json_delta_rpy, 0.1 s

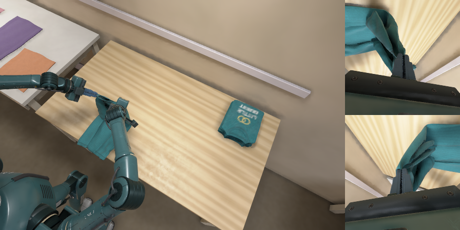R 583 -76 1012, 48 41 -78, -85 -1 -53, 2. L 579 92 1007, 48 -43 -77, 85 1 52, 3. Base. Camera 279 -499 1844, 42 20 -89, 49 -87 3

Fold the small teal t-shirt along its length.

{"right": {"position": {"x": 7.1, "y": -1.2, "z": 0.2}, "grip": 0.00}, "left": {"position": {"x": 7.0, "y": -0.8, "z": -0.1}, "grip": 0.04}, "base": {"forward": -7.6, "left": 0.4, "turn_left": 0.0}}
